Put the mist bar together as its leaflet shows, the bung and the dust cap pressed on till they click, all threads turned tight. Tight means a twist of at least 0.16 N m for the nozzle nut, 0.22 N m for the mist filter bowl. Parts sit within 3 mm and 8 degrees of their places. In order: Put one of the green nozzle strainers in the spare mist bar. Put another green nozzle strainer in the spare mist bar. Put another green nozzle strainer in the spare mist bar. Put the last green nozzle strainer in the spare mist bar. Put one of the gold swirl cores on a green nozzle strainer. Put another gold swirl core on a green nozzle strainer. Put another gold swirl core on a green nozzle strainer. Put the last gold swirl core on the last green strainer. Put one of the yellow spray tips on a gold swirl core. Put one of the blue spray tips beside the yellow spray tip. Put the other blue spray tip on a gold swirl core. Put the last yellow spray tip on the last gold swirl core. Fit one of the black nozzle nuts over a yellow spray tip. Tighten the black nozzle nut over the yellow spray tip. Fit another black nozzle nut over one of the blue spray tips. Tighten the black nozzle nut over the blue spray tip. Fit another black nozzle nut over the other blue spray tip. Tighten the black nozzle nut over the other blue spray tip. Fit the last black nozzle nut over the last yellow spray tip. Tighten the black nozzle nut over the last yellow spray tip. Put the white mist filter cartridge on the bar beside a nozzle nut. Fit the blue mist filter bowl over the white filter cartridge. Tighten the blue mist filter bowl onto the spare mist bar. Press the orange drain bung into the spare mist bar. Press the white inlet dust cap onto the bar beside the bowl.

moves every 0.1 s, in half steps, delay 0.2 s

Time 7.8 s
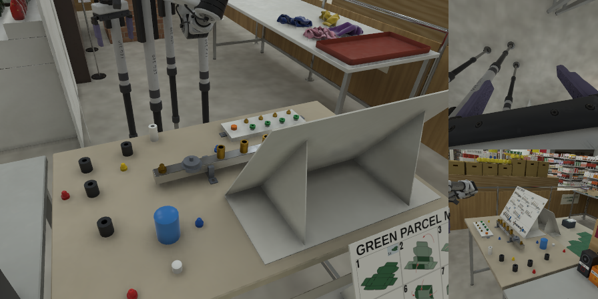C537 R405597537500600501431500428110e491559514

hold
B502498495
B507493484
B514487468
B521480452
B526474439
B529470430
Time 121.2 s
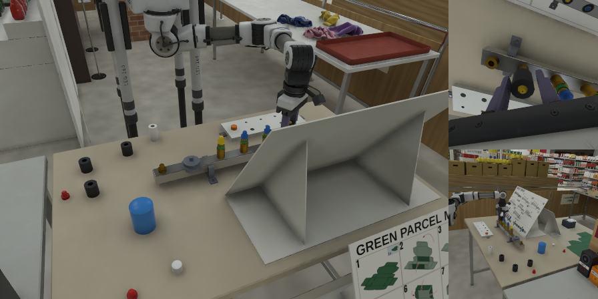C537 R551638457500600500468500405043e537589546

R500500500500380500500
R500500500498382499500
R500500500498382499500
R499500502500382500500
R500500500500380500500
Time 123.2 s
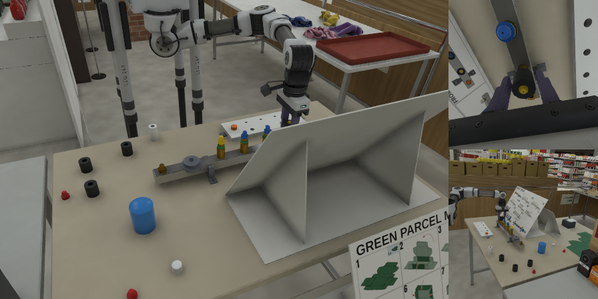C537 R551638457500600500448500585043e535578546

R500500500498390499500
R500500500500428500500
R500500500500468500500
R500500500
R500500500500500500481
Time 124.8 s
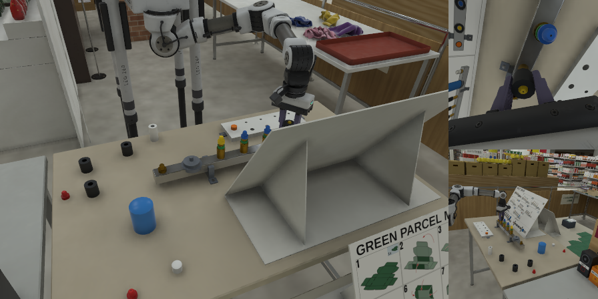C537 R551638457500600500429500571033e535578547

R500500500502620501500
R500500500502620501500
R500500500503618500500
R501500498503618500500
R501500498503620500500
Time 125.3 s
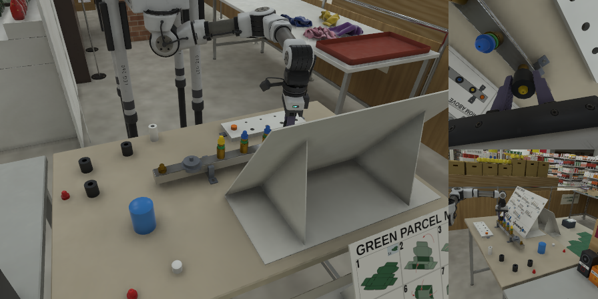C537 R551638457500600499534501594033e536582547

R501500498503620500500
R501500498503620500500
R500500497503618500500
R500500497501618498500e502516494
R500500497501620498500
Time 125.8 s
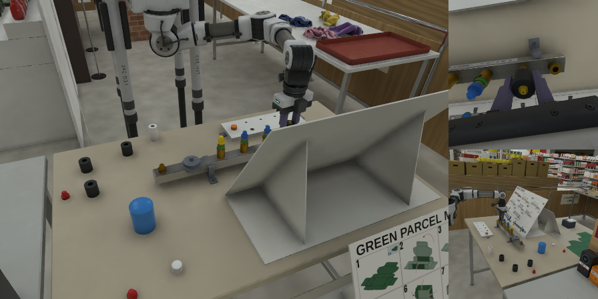C537 R551638457499600499596501529033e536585547

R500500497501620498500
R500500497501620498500
R500500497501620498500
R500500497501620498500
R498500499501618498500
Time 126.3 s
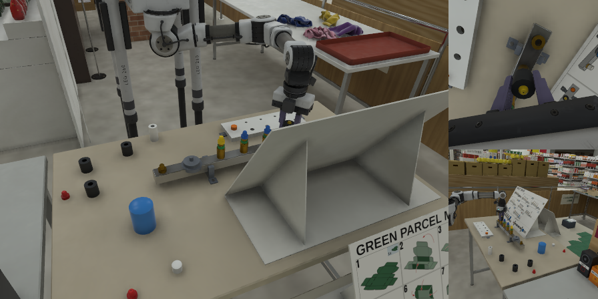C537 R551638457499600500567500426033e537588547

R497500497501618498500
R497500497501620498500
R498500499501620498500
R498500499501620498500e501512496
R498500499501620498500
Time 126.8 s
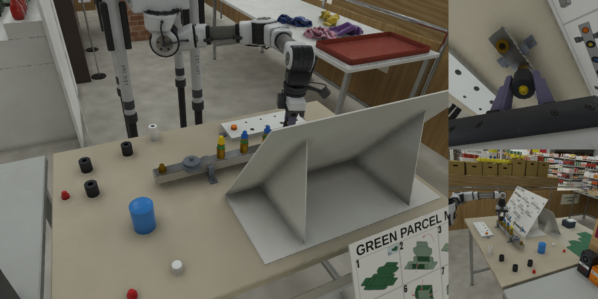C537 R551638457500600500481500402033e537589547

R498500499501620498500
R498500499501612498510
R498500499501572498500
R498500499501522498500
R500500500501460498500
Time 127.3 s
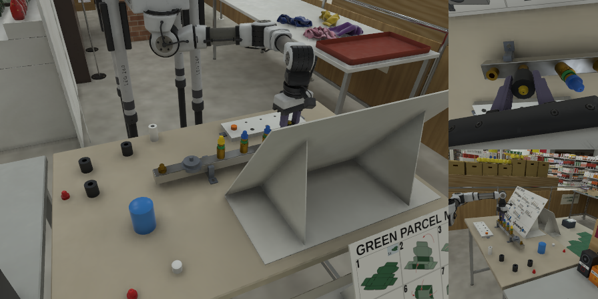C537 R551638457499600500407499462033e537591546

R502500501500412500500
R500500500500388500500
R500500500498382499500
R500500500498382499500
R500500500498380499500
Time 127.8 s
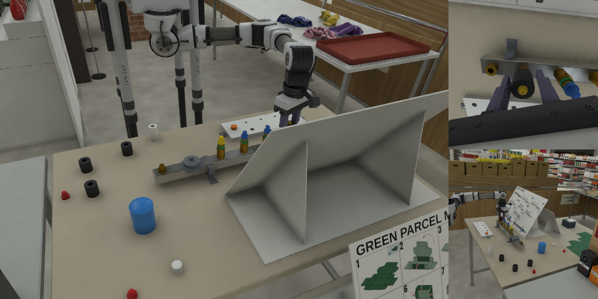C537 R551638457500600500440500420043e537590546

R500500500500380500500
R500500500499382502500e500498500
R499500502499382502500
R499500502498382499500
R500500500500380500500
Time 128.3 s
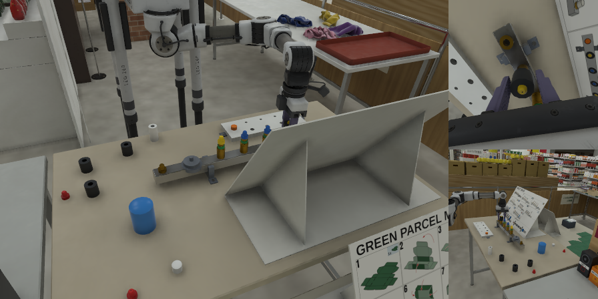C537 R551638457500600500537500407043e537588547

R500500500500380500500
R500500500498382499500
R500500500498382499500
R500500500498382499500e500498500
R502500501500380500500
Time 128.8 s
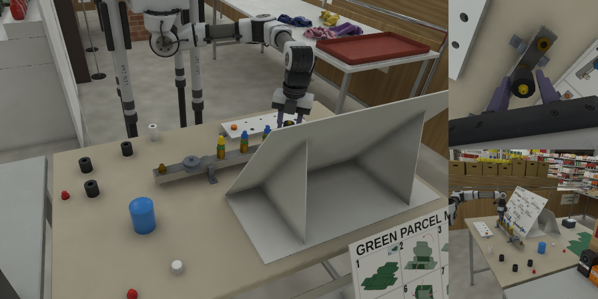C537 R551638457500600500599500484043e536585547

R500500500500382500500
R500500500500382500500
R500500500498382499500
R500500500498380499500
R500500500498380499500
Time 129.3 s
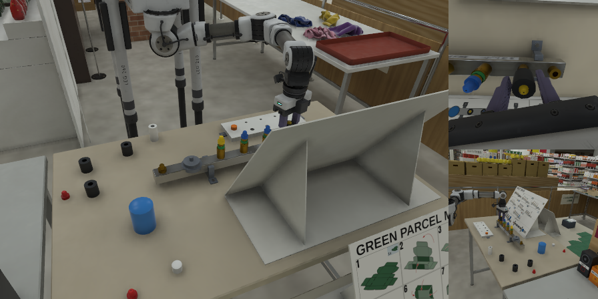C537 R551638457500600500556500583043e536583547

R500500500500382500500
R500498500500382500500
R500498500498382499500
R500500500498382499500
R500500500498382499500
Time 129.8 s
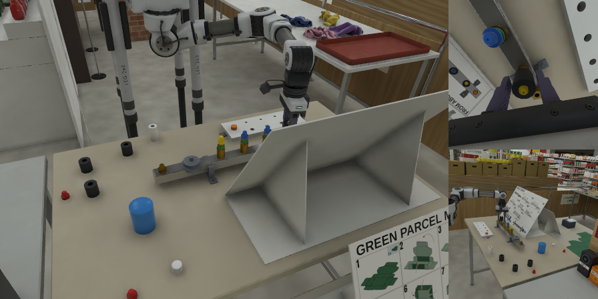C537 R551638457500600500458500591043e535579547

R500500500500380500500
R500500500500388500500e497490500
R500500500500426500500
hold
R500500500
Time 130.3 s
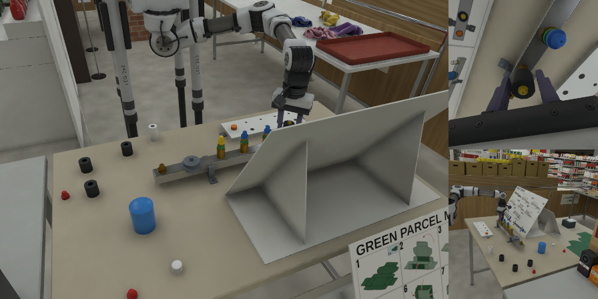C537 R551638457500600500403500525043e535576546

R500500500500500500481
hold
hold
hold
hold
hold
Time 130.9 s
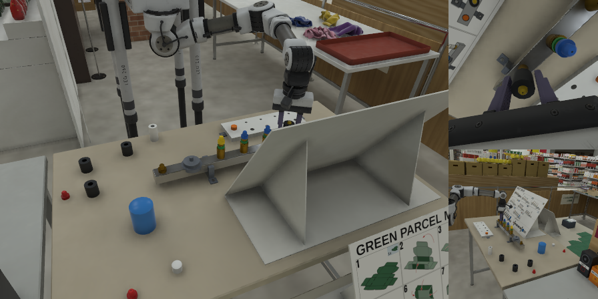C537 R551638457500600500402500519033e535576546

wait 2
R500500500500546500500
R500500500500592500500
R500500500500618500500
R500500500502618501500
R500500500502618501500
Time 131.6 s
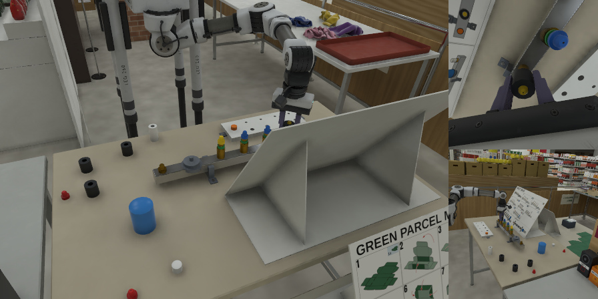C537 R551638457500600500417500555033e535578547

R500500500502620501500
R500500500502620501500
R500500500502620501500
R500500500502618501500
R500500500503618500500e504520493
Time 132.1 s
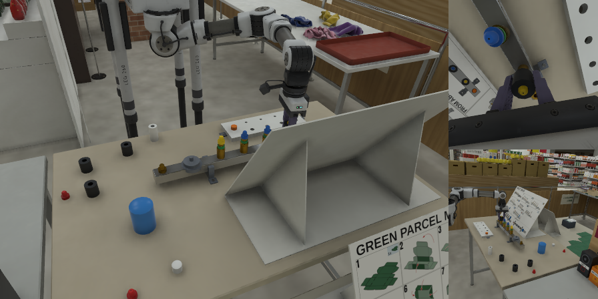C537 R551638457500600499505501600033e536582547

R501500498503618500500
R501500498503620500500
R500500497503620500500
R500500497503620500500
R500500497501618498500
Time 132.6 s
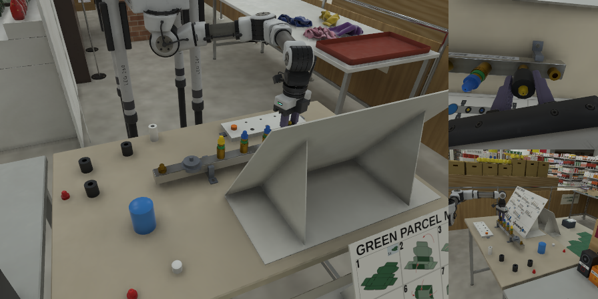C537 R551639457500600499588501547033e536586547

R500500497501618498500
R500500497501620498500
R500500497501620498500
R500500497501620498500
R500500497501620498500
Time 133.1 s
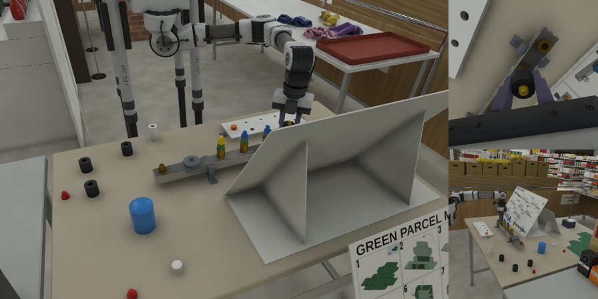C537 R551639457499600500580500440033e537588547

R498500499501620498500
R498500499501618498500e501510496
R498500499501618498500
R498500499501620498500
R498500499501620498500
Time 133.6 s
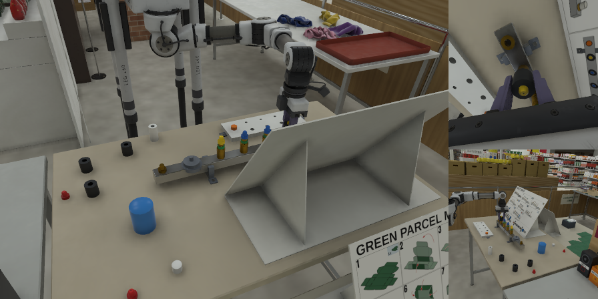C537 R551639457499600500490500400033e537590547

R498500499501620498500
R498500499501618498500
R498500499501612498510
R498500499501572498500
R498500499501524498500
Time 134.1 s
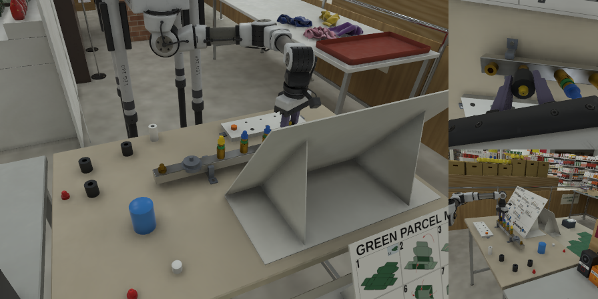C537 R551639457499600500410499456033e537591546

R498500499501466498500
R500500500501426498500
R502500501498404499500e500502503
R502500501498400499500
R500500500500400500500
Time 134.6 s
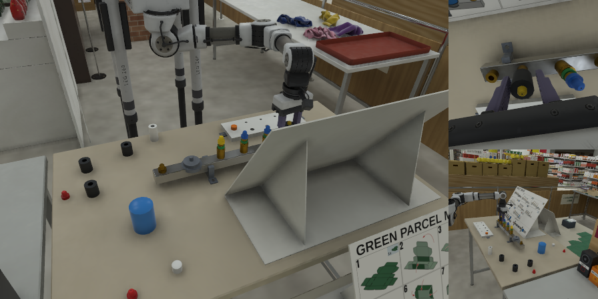C537 R551639457500600500421500439043e537590546

R500500500500400500500
R500500500498400499500
R500500500498400499500
R500500500499400502500
R500500500499398502500
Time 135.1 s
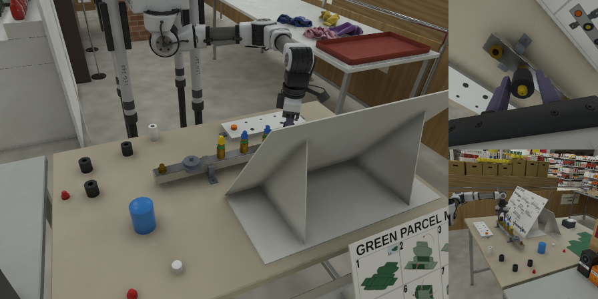C537 R551639457500600500495500400043e537589546

R500500500500398500500
R500500500500406500500
R500500500500438500500
hold
hold
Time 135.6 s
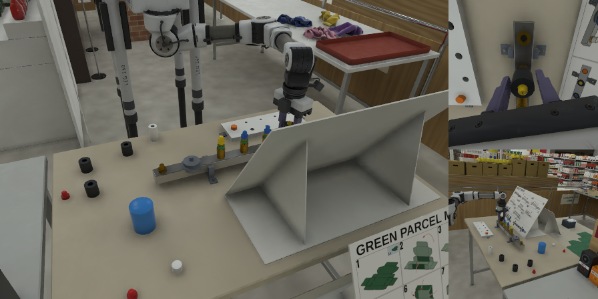C537 R551639457500600500571500430043e537588546

R500500500500500500481
hold
hold
hold
hold
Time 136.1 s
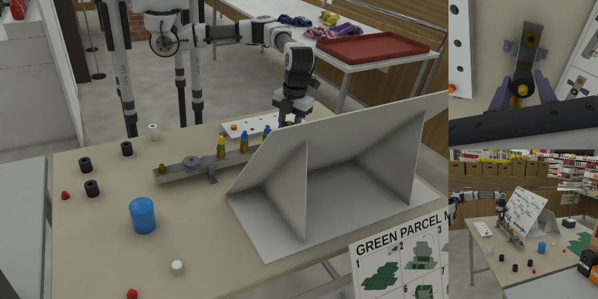C537 R551639457500600500575500434033e537588546

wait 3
R500500500500536500500
R500500500500572500500
R500500500500594500500
R500500500500594500500
R501500498500594500500e501512498
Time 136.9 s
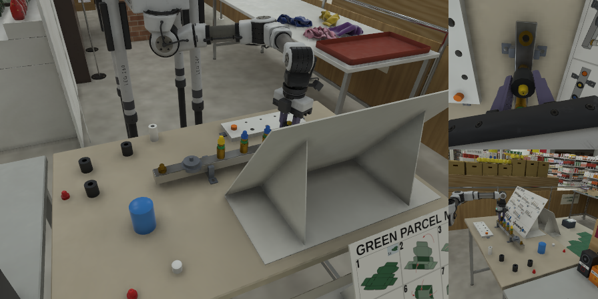C537 R551639457500600500551500414033e537588547

R501500498500592500500
R501500498500594500500
R501500498500592500500
R501500498500586500500
R501500498500572500500
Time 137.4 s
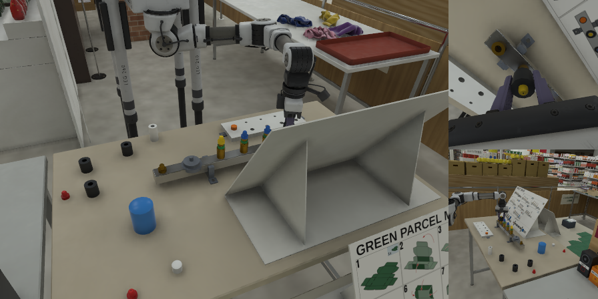C537 R551639457500600500472500404033e537590547

R500500497500546500500
hold
hold
hold
R500500500
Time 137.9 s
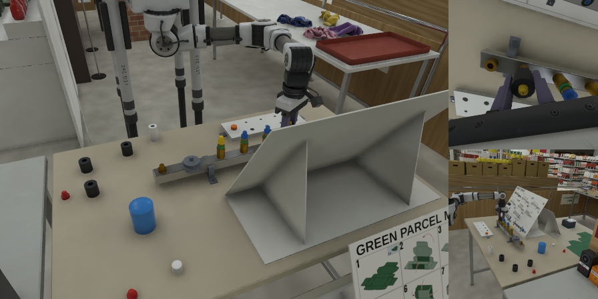C537 R551639457500600499436500423033e537591547

hold
hold
hold
R500500500500500500515
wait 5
R500496500500498500500
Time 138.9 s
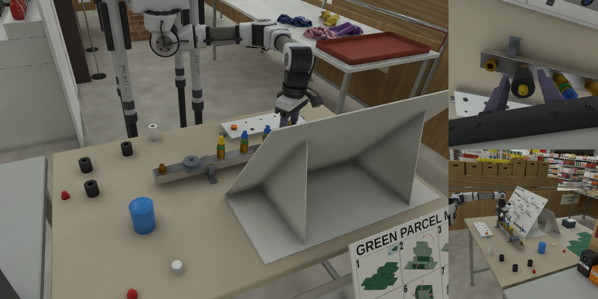C537 R551639457500600499436500423048e537591547

R501482498500490500500
R500460497500476500500
R498432499500458500500
R484418500500444500500
R453426499500434500500
R420450498500430500503
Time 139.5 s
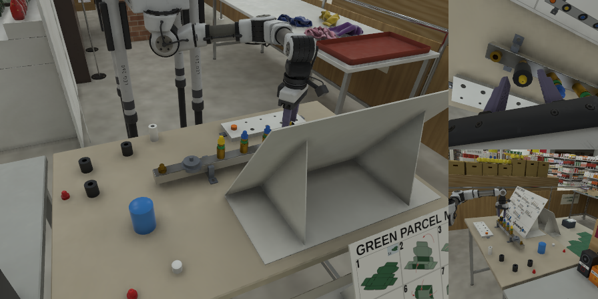C537 R550627457500600499458499409048e536584546

R398480497500430500500
R389504497500428500500
R386516497499428502500
R389518497499428502500
R389518497500430503500
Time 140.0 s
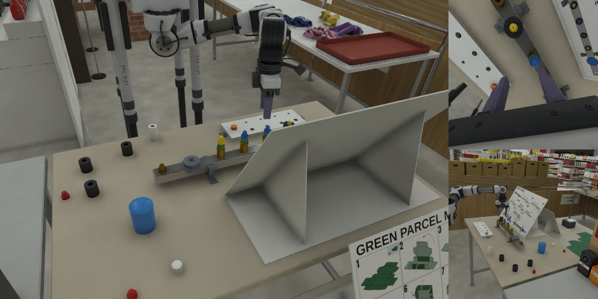C537 R526622456501600500518500402051e535577546

R388520496500430503500
R386520497499428502500
R388518499499428502500
R388518499499428502500
R388518496499428502500
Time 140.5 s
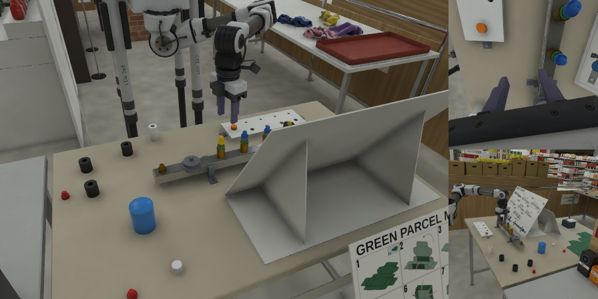C537 R498627456500600500571500430051e533571540

R388518496500428500500e488490437
R389518497499428502500e486500430
R389518497499428502500e483502425
R389518497499428502500e478506418
R388518496499428502500e470502412
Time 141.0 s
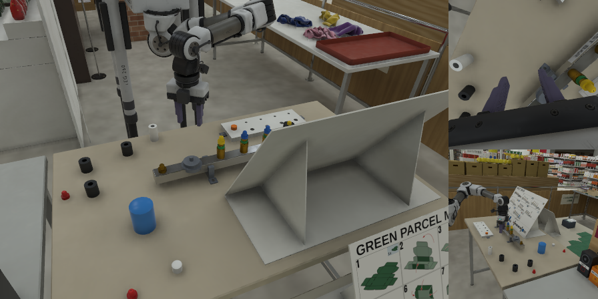C537 R470632455500600500599500485051e529567524

R389518497499428502500e466512408
R389518497500428500500e457506405
R389520497500430503500e445496408
R392522497499430502500e439492411
R402528498499432502500e444516415
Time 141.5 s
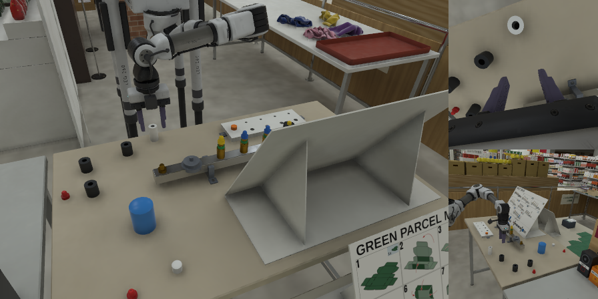C537 R442636455500600500589500545051e520568501

R423538497499442502500e455530430
R449542498500456500500e464518450
R474536499500474500500
R489524501
hold
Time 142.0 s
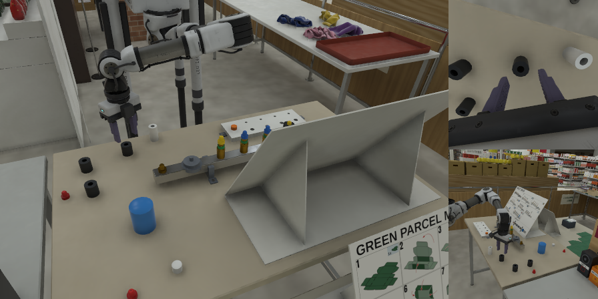C537 R425645454501600500562499579051e509571485

hold
hold
R500514500
R500528500
R499544502
R497550500
